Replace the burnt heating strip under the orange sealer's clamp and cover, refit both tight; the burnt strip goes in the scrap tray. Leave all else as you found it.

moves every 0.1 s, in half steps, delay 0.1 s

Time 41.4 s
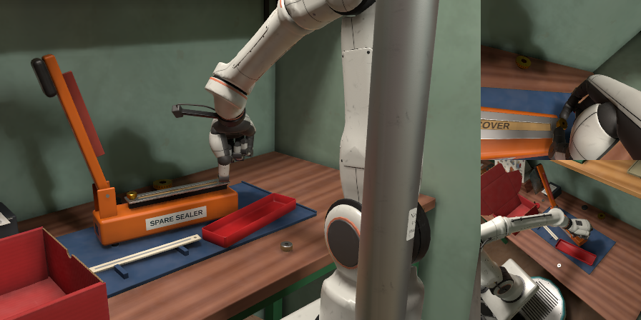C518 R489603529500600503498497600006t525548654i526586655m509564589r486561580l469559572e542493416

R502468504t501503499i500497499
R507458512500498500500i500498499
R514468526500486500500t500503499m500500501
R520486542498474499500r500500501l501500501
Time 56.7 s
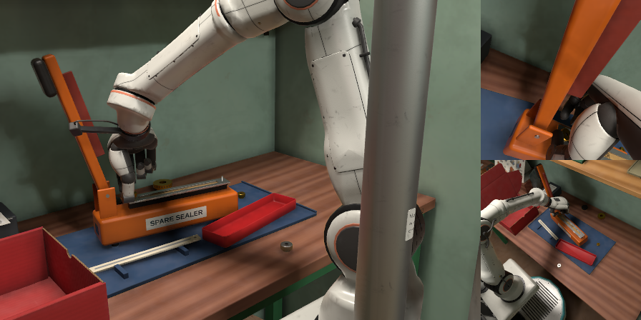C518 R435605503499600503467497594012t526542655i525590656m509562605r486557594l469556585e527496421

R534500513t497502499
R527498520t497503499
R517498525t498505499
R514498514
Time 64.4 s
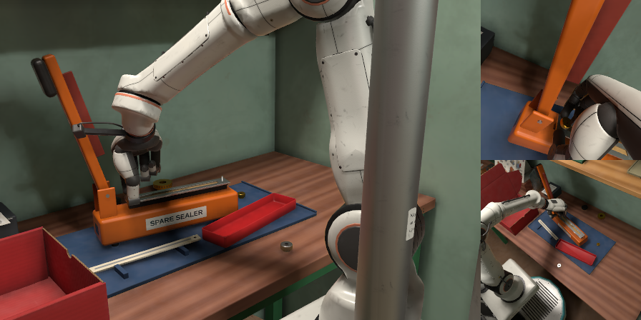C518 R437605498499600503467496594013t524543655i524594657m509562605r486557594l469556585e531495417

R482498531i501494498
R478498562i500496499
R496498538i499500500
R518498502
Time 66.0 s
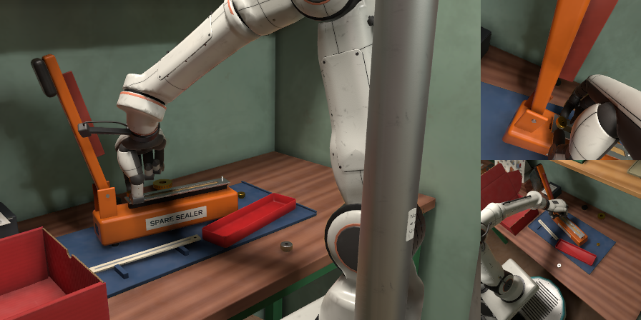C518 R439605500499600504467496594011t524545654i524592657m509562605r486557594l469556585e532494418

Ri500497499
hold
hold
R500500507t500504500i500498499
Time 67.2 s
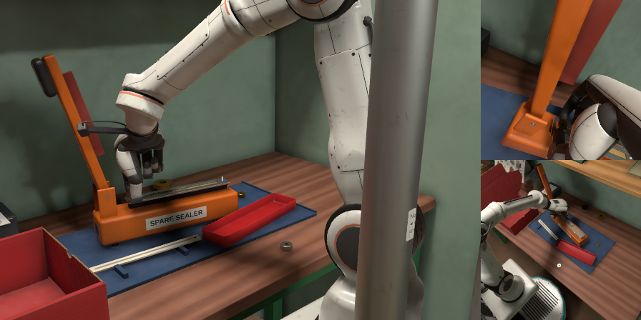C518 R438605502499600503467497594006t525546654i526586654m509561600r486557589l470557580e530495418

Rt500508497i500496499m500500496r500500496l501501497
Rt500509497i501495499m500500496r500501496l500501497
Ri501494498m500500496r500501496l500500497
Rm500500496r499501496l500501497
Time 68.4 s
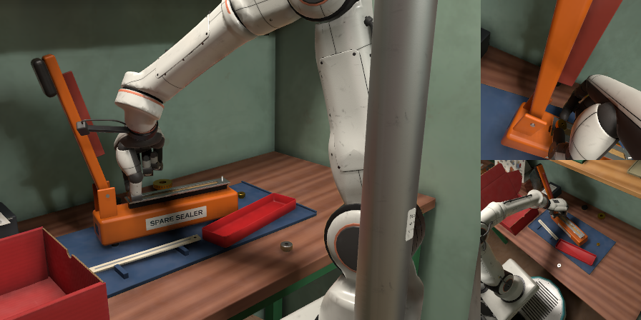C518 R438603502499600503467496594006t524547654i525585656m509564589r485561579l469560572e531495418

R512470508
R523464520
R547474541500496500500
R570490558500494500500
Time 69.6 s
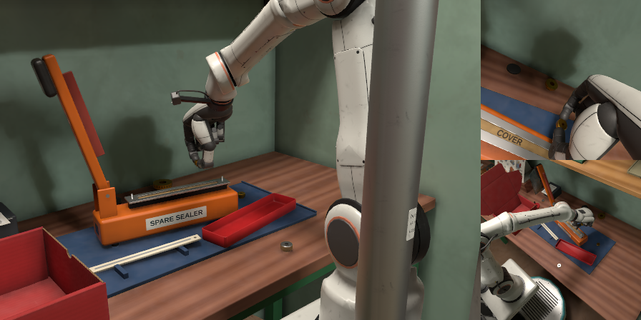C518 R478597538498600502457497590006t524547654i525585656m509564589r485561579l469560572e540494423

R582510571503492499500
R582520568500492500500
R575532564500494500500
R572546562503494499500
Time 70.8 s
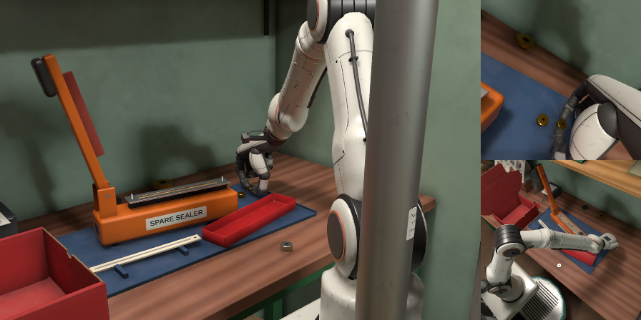C518 R507627563498600503451497587006t524547654i525585656m509564589r485561579l469560572e541505451

hold
hold
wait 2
R499498494
hold
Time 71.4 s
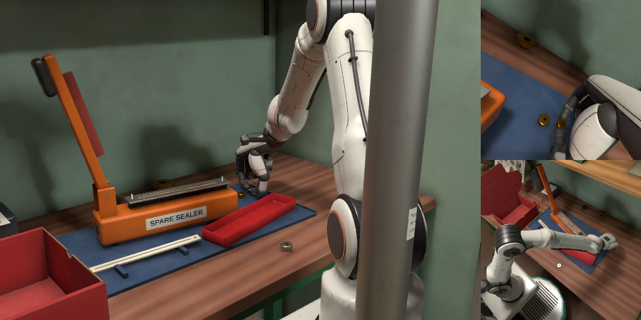C518 R506627563498600503451497587006t524547654i525585656m509564589r485561579l469560572e541505452

hold
Rt501509497i502492496
hold
hold
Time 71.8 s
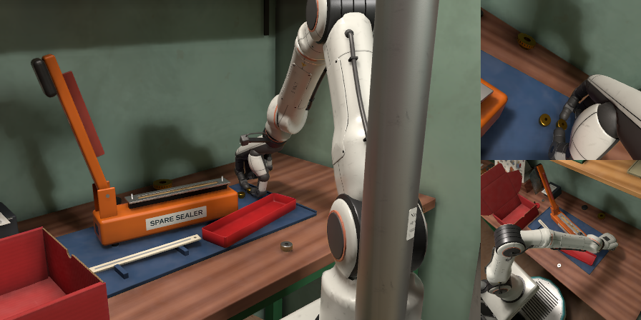C518 R506627562498600503451496587006t524547655i525585656m509564589r485561579l469560572e541505451

R501502498
R501504498
R501506498
R499506497
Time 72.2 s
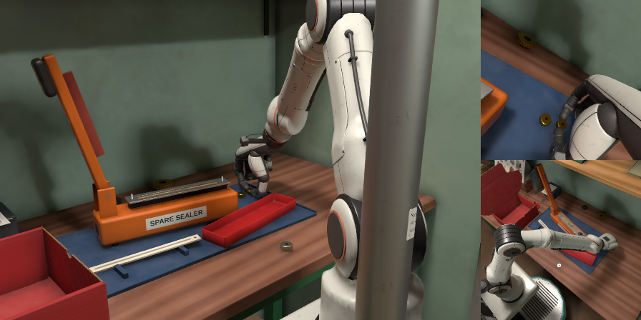C518 R506628562498600503451497587006t524547655i526585655m509564589r485561579l469560572e541505452

R501498498
hold
hold
hold
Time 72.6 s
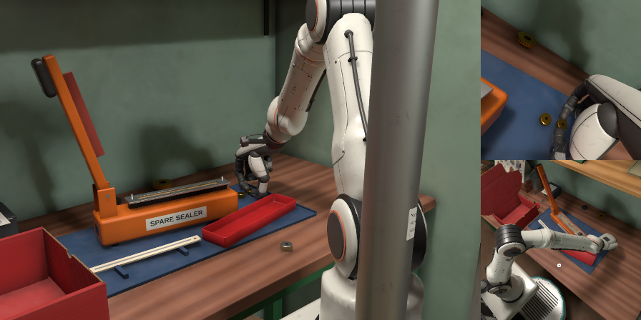C518 R506628562498600503451497587006t524547655i526585655m509564589r485561579l469560572e541505452

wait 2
R499498497t501507498i500494498
Rt500502499i500498499
Rt500499500i500501500
Rt500499500
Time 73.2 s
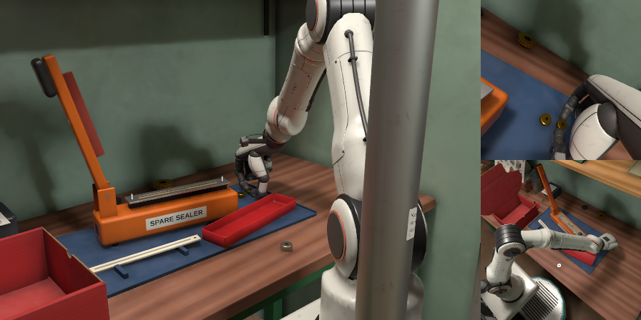C518 R506628562498600503451496587008t524546655i526586655m509564589r485561579l469560572e541505452

Rt500498500i500502500
Rt500498500i500502500
Rt500493501i500506500m500499503r500499502l500499502
Rt499486501i498511500m500499508l500500504
Rt499485500i498510501m500499508r500497508l500498505
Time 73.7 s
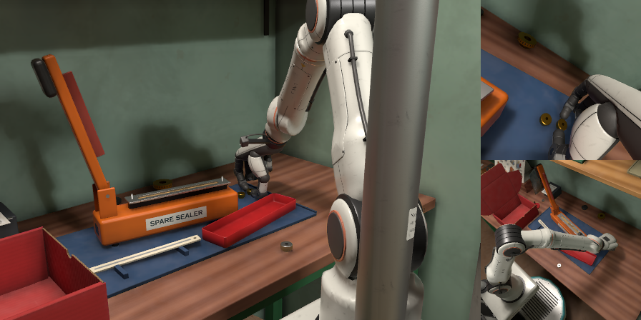C518 R506628562498600503451497587012t524543655i526590655m509564589r485561580l469559573e541505452

Rt499487499m499500509r500498505l502497508
Rt500492499m499499508r501496506
Ri500501500m500499507r501498505l501500502
Rt500499500l500500503
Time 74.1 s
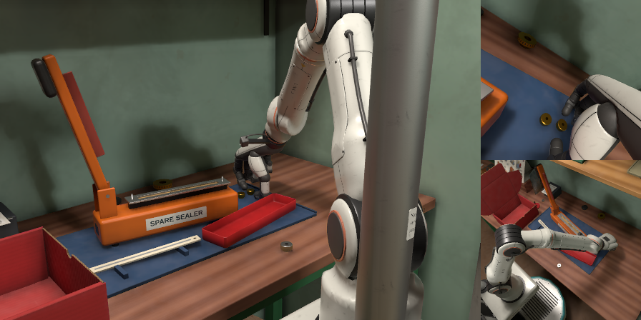C518 R506628562498600503451497587033t523527654i524599656m509562603r486556588l470556582e541505452

Rt500502500r500500503
R501494498t500503500r499501502
R501480498t500504500r499501502l501499501
R499462497t500504500
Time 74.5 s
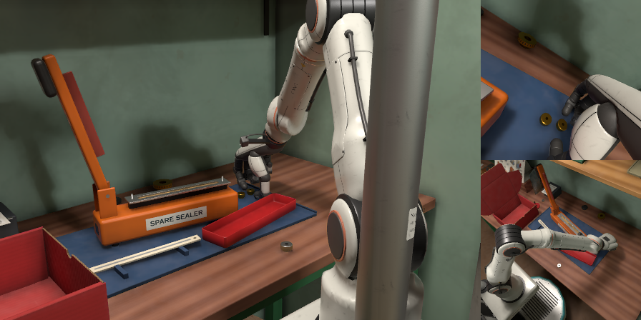C518 R506627562498600503451497587031t523529654i524600656m509562605r486556592l469556584e541504451

R493438493
R485420483
R470414466
R455420449
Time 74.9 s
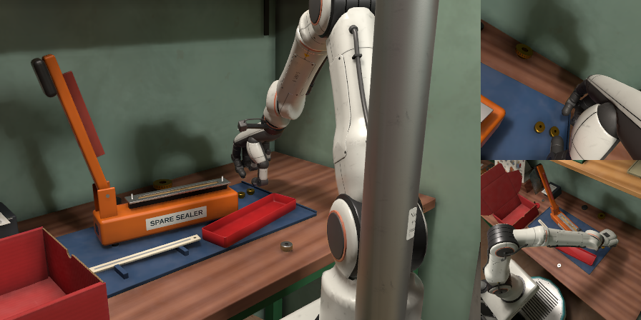C518 R504615561498600503451496587028t523532654i524600656m509562605r486557593l470555585e542501445

R440434434498498499500
R433448427
R428464424497498498500
R428474421496496499500
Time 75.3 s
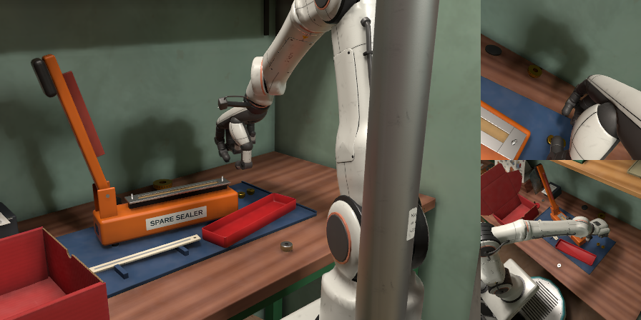C518 R491600546499600504451496587027t523532654i524600656m509562605r486557593l470555585e541495427

R426484420496496499500
R424490419496498499500
R426494420496498499500
R429496422
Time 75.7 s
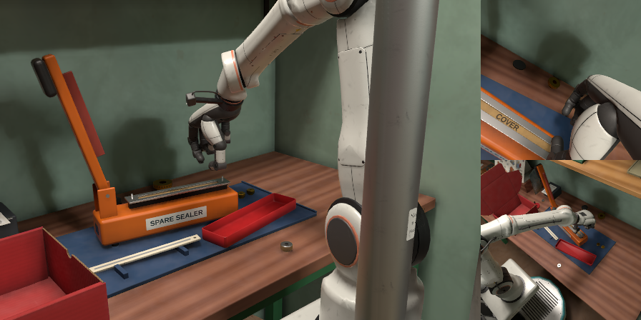C518 R476597531500600502449498586027t523532654i524600656m509562605r486557593l470555585e541493420

R439506433497498501500
R452514449497498501500
R472528470
R491534489
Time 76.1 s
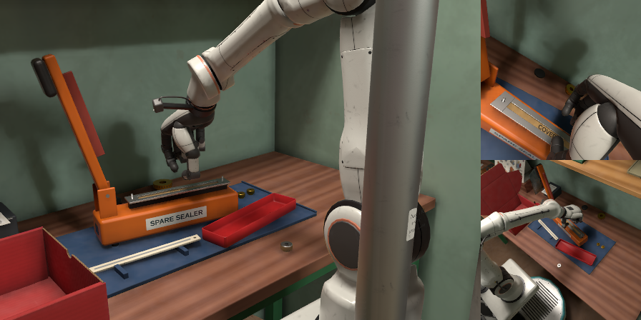C518 R463598516500600501449500586027t523532654i524600656m509562605r486557593l470555585e541493416

R499524497
hold
hold
R503498499
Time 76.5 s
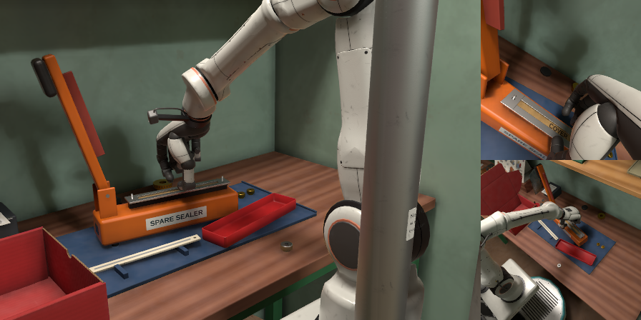C518 R461603515500600500448500586027t523532654i524600656m509562605r486557593l470555585e540493417

hold
hold
R503500499
R503500502
hold
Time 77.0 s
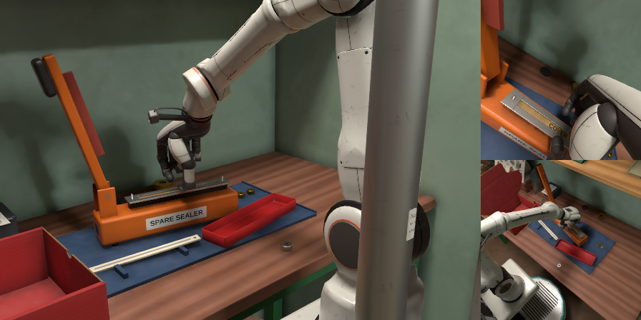C518 R462603515500600500448500586027t523532654i524600656m509562605r486557593l470555585e540493417

hold
hold
R503506499
R501514498
R501516498
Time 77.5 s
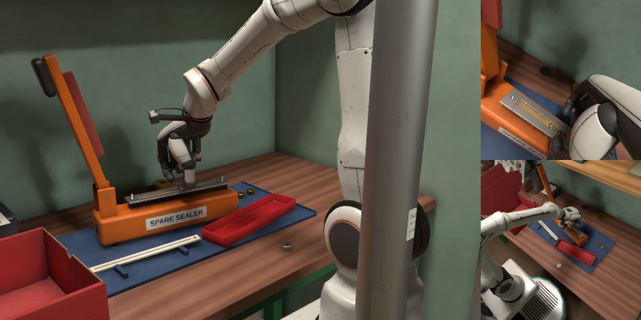C518 R462605515500600500448500586027t523532654i524600656m509562605r486557593l470555585e539493418

R501512498
R503508499
hold
hold
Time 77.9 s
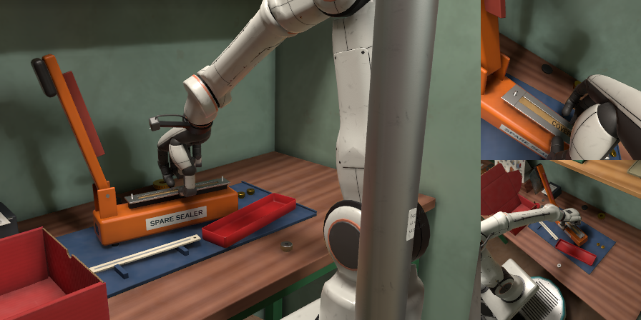C518 R462607515500600500448500586027t523532654i524600656m509562605r486557593l470555585e539493419

hold
Rt501507500i500495500
hold
Ri501495500
Rt500498500i501495500
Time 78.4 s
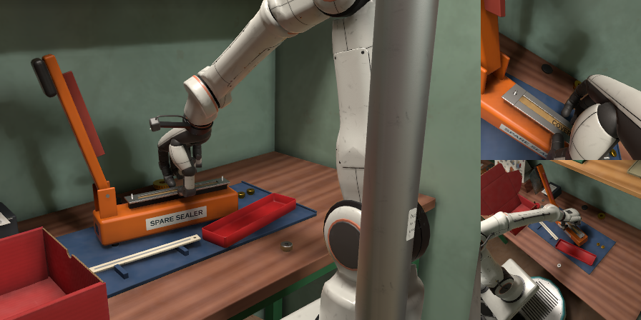C518 R462607515500600500448500586020t524537654i524596656m509562605r486557593l470555585e539493419

R500498500i501495500
Rt500499500i499500500
Rt500504499i500498498m500500499r500501499l500500499
Ri500498499m500500497r500501497l500501497
Rt501505499i501496499m500500496r500501497
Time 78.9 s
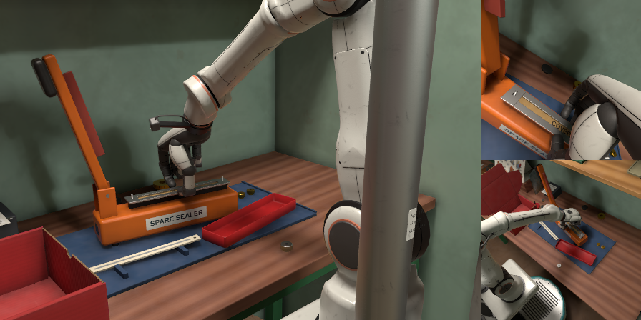C518 R462607515500600500448500586020t524536654i524593656m509562605r486557593l470555584e539493419

Rm500500496r500500497l501501497
hold
hold
R501498498t500504499
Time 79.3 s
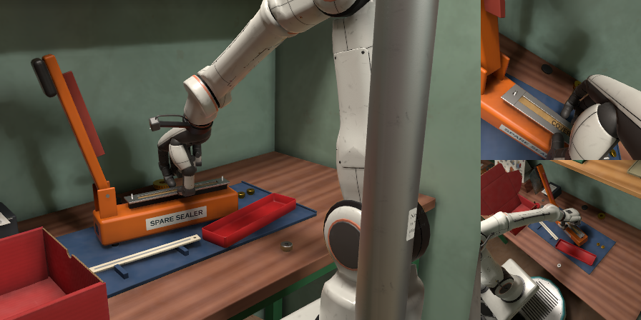C518 R462607515500600500448500586018t524537654i525592656m509562600r486557589l470557580e539493419

R503496499r500501499
R503490499
R501484498
R500480500t500505499i500495499m500500499
R500478500
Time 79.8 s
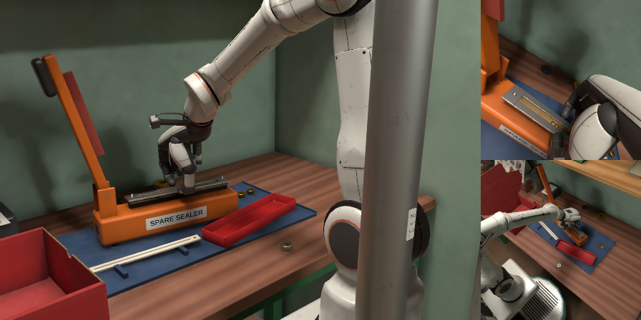C518 R462605515500600500448500586018t524538654i525592656m509562600r486558588l470557580e539493418

R503478499t501506499i501494498m500500498r500500498l500500498
R503482499t501508498i501493497m500500498
R502490501
Rt500508497i501491496m500500498r500501498l500500498
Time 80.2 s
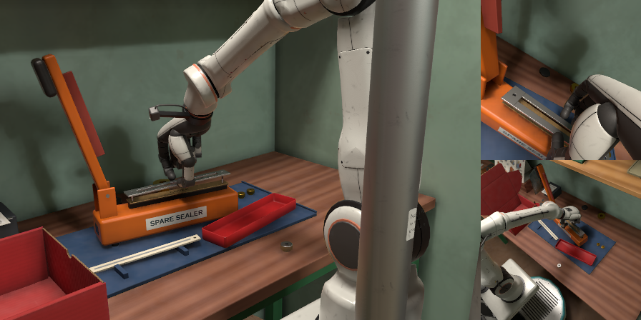C518 R462601515500600500448500586017t524538655i524592657m509562598r486558587l470557579e541493416

R501498498
Rt500510497i502490496m500501498r499501498l501501498
hold
Rt500511496i502489495m500501498r500501498
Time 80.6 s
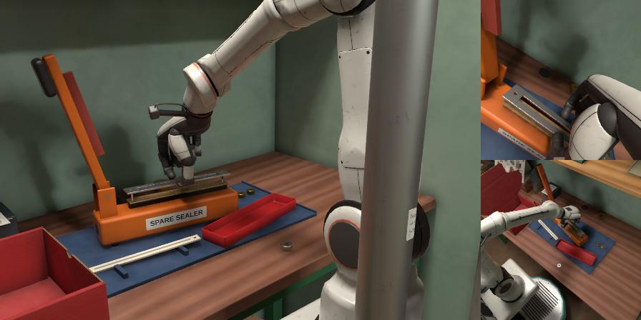C518 R462601515500600500448500586017t524538655i524592657m509562596r486559585l469557577e541493416

R508488503
R519474510500502500500t500512496i502488494m500500498r500501498l500500499
R541470522500504500500
R567484537500506500500t500513496i502486494m500500498r499501498l500501498
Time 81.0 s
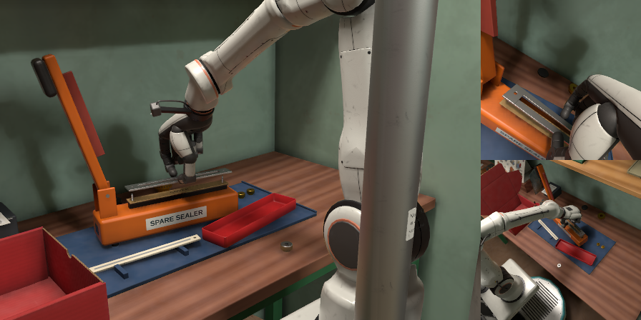C518 R464599516500600500449500586018t525539655i524592657m509563594r486560583l469558576e542493415

R584496546500506500500
R591498551502508501500t501514495i503485493m500501498r500501498
R593498552503508499500
R591498551501508498500
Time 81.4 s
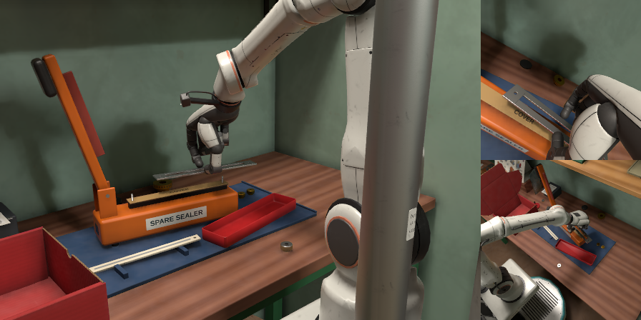C518 R483597527499600500454499589018t525539655i524592657m509564591r486561581l469559574e544493415

R592498553501508498500t500514495m500500498r500500498l500501499
R590498552501508498500
R593500552501510498500
R593500552501510498500
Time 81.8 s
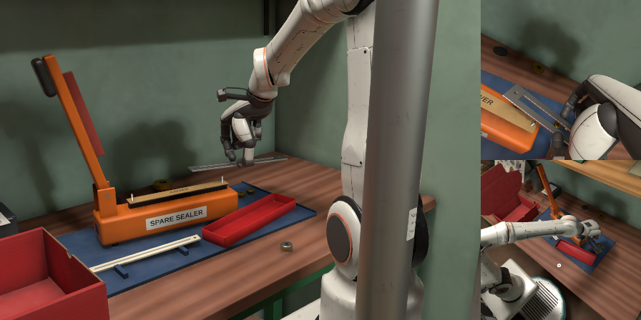C518 R502597539499600500459499591018t525539655i525592658m509564589r486561579l468560573e545493420

R593502552503508499500
R591506551501508498500
R589508550501510498500
R588510548503512499500
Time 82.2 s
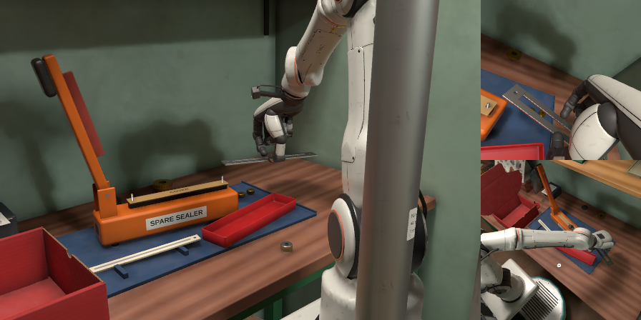C518 R520598549499600501464499593018t525539655i525592658m509564589r486561579l468560572e547494425

R589518550504512498500
R586524547502512497500
R584534546501510498500
R580542546503508499500
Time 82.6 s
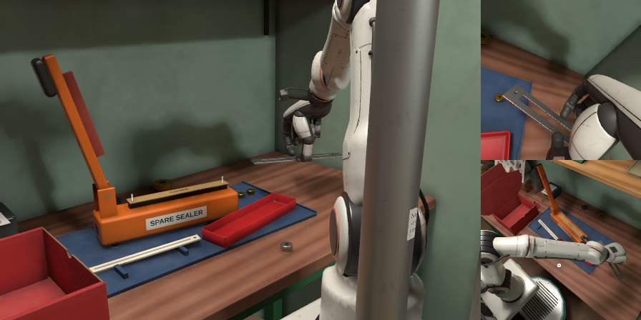C518 R540602560499600501472499596018t525539655i525592658m509564589r486561579l468560572e550497435

R572556540
R558566531
R541572522
R523570513
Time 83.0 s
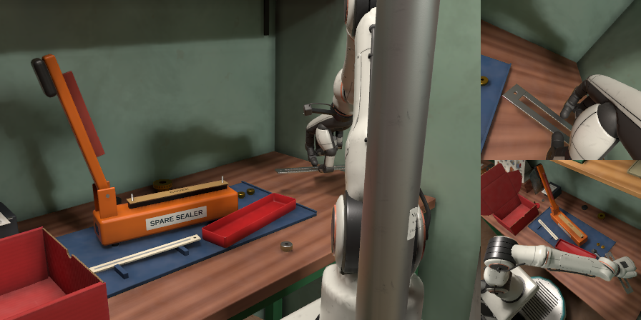C518 R557616570499600501475498597018t525539655i525592658m509564589r486561579l468560572e556504450

R509560504
R501546498
R498530496
R497512498
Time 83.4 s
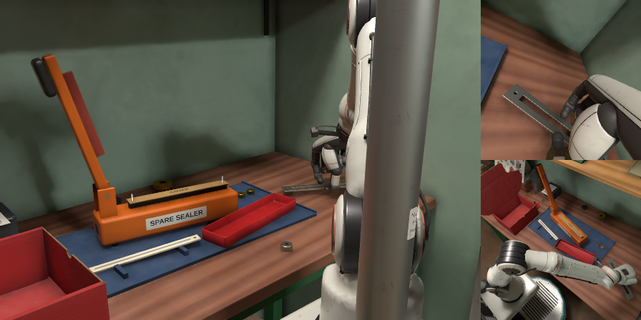C518 R559627571499600502476498597018t525539655i525592658m509564589r486561579l468560572e557507455

R498500499
hold
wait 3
R496496495
hold
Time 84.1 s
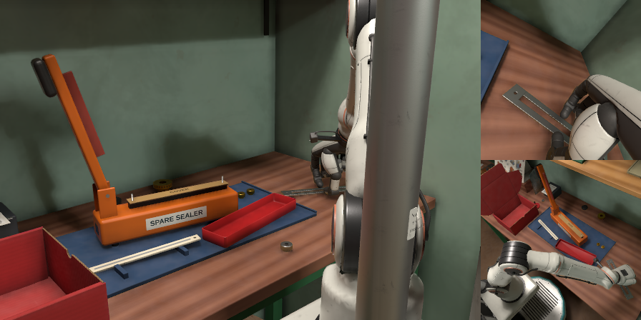C518 R559629571499600502476498597018t525539655i525592658m509564589r486561579l468560572e557508456

hold
hold
hold
R498502499
R498506499
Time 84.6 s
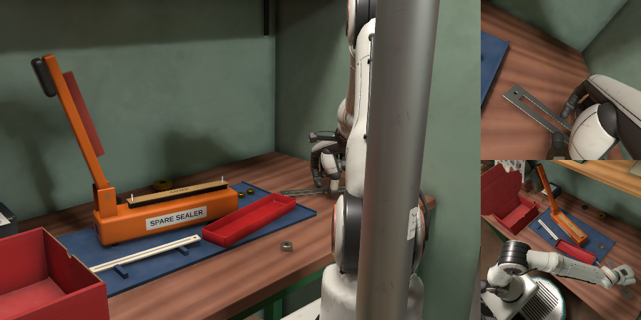C518 R559629571499600502476498597018t525539655i525592658m509564589r486561579l468560572e557507456

R499508497
R499496497
hold
hold
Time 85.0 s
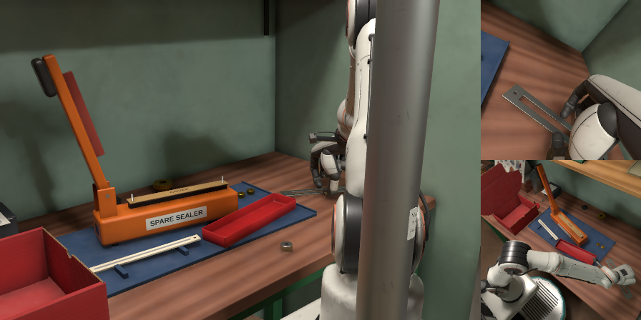C518 R558629571499600503476497597018t525539655i525592657m509564589r486561579l468560572e557508456

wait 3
R499498497t499507498i501492497
Rt500499500i500499500
Ri500501500
Rt500498500i500502500
Rt500498500i500503500
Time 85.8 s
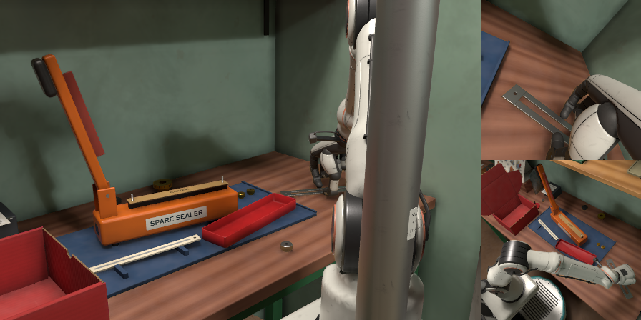C518 R558630571499600502476497597019t525538655i525592657m509564589r486561579l468560572e557508456

R501498498t500497500i500503500
Rt499493501i499507499m500498506r500500504l501497503
Rt498493501m500499508r500498505l500498504
Rt498495499m500499508r500497510l501497508
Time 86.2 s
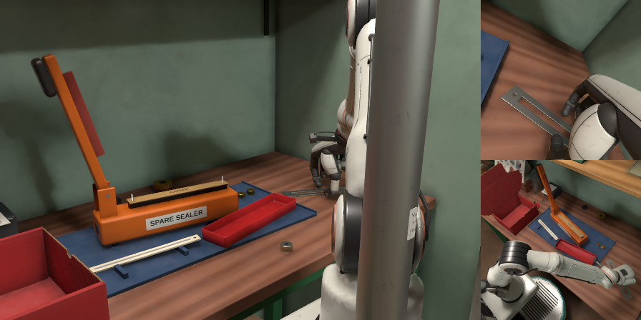C518 R559630571499600502476498597027t524532656i524599657m509562593r486560582l469558574e557508456

R499498497t499498499m500500509l501499505
Rt500501499m500499508r500500505
Rt501503500r500500503l501500502
R499488497r500500503l500500502
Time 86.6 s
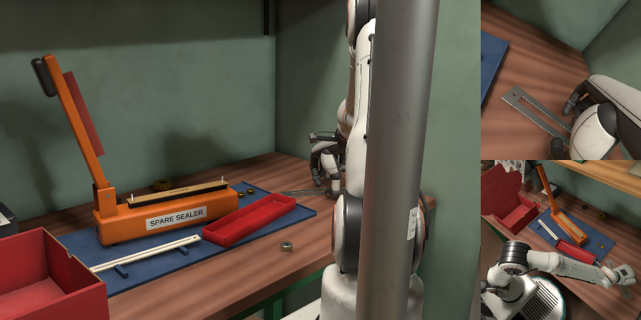C518 R559630571499600502476498597029t523531655i524601657m509562604r486558591l469556581e557508456

R499472497m499500501l500500502
R495450497r500499502l500500502
R487428491
R470414480
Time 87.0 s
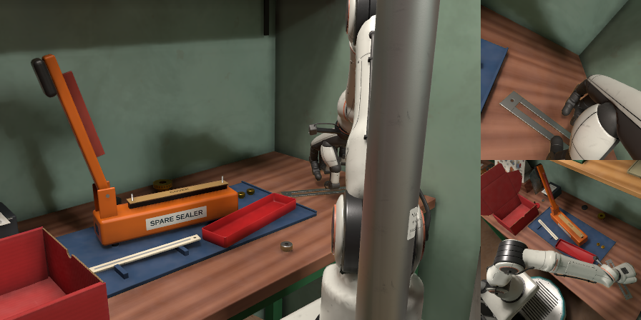C518 R558622571499600503476497597028t524532655i523601657m508561605r486557593l469556583e556506453

R451416470l501499501
R433426460498498499500
R421442453498496499500
R414456448497492501500
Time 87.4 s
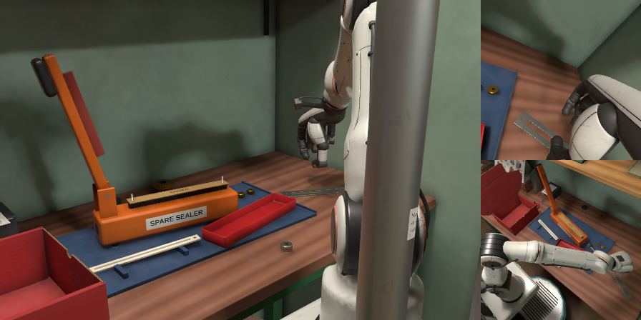C518 R544604563500600503475497597028t524532655i523601657m508561605r486557594l470555584e550498437

R409466445497490501500
R408474444497488501500
R405482444497488501500
R405486444497490501500
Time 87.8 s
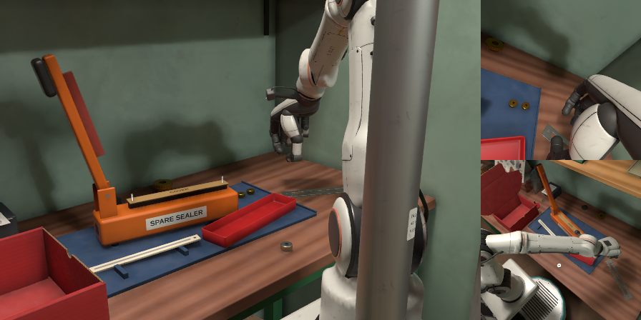C518 R524598551500600502467498594028t524532655i523601657m508561605r486557594l470555584e547494426

R406492443497492501500
R403494443499492502500
R403498443499492502500
R404498442496492502500
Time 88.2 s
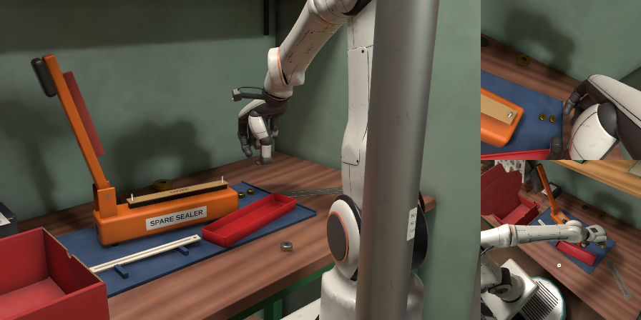C518 R503597539501600502462498592028t524532655i523601657m508561605r486557594l470555584e545493418

R404498442496492502500
R403500443499492502500
R405500444499492502500
R408498444499492502500
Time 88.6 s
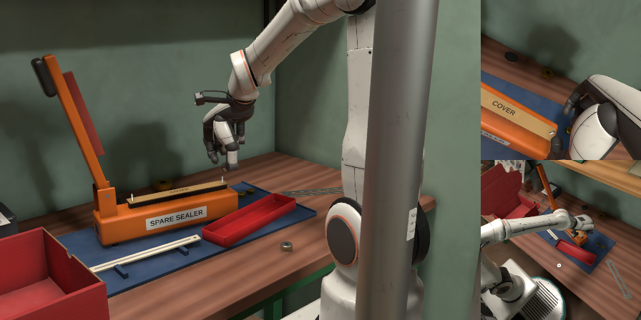C518 R485597528501600501457499590028t524532655i523601657m508561605r486557594l470555584e544493415

R409500445497492501500
R418506450496492502500
R433514460498494503500
R457524474499496502500
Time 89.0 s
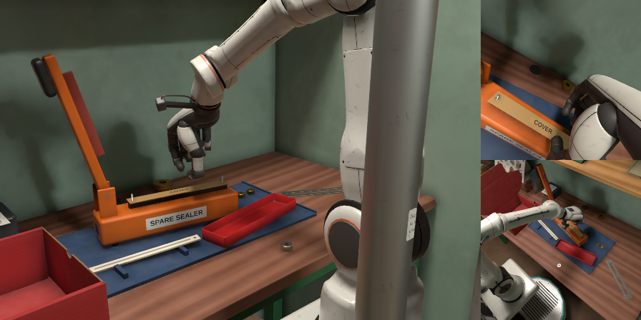C518 R464598516501600500452500588028t524532655i523601657m508561605r486557594l470555584e542493415

R480536487499498502500
R496532495
R503514499
hold
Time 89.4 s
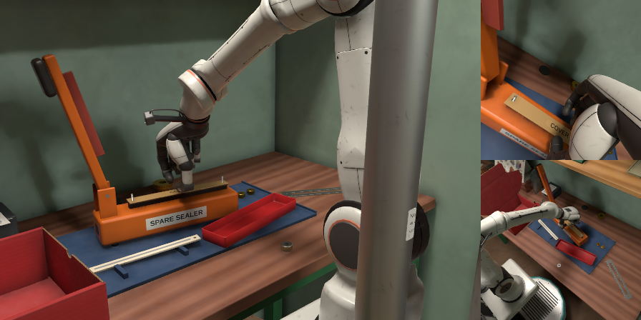C518 R461604514501600500451500587028t524532655i523601657m508561605r486557594l470555584e540493417

hold
hold
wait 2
R504500501
hold
